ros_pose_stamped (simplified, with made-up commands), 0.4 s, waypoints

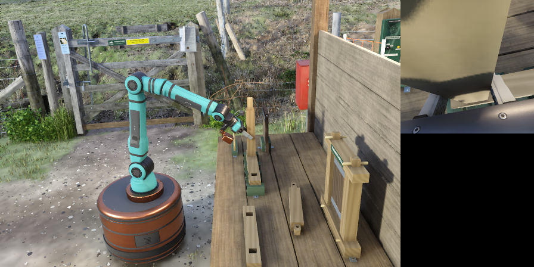R 786 187 206, 66 32 -68, 44 -90 0, 54. Base. Camera 1536 -1553 1011, -49 78 -38, 86 50 -8
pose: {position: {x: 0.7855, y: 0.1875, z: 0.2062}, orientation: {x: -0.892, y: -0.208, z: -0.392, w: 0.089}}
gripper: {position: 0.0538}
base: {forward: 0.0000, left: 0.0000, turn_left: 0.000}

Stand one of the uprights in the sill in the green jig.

pose: {position: {x: 0.7855, y: 0.1875, z: 0.2058}, orientation: {x: -0.892, y: -0.208, z: -0.392, w: 0.089}}
gripper: {position: 0.0678}
